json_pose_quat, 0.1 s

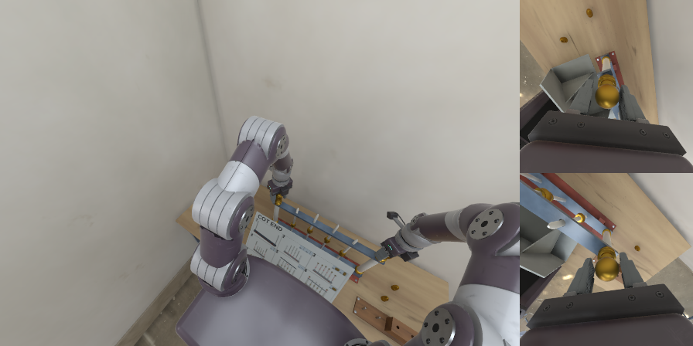R 432 -230 280, -1 0 -100, 74 -67 0, 47. L 434 220 279, 1 0 -100, 86 -51 1, 47. Base. Camera 8 43 972, 55 36 -76, 55 -84 0
{"right": {"position": [0.432, -0.230, 0.280], "rotation": [0.001, 0.914, 0.405, -0.004], "gripper": 0.047}, "left": {"position": [0.434, 0.220, 0.279], "rotation": [0.004, 0.870, 0.494, 0.002], "gripper": 0.047}, "base": [0.000, 0.000, 0.000]}

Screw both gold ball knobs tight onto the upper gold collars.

{"right": {"position": [0.431, -0.229, 0.279], "rotation": [-0.001, 0.784, 0.621, -0.004]}, "left": {"position": [0.434, 0.219, 0.279], "rotation": [0.005, 0.718, 0.696, 0.003]}}
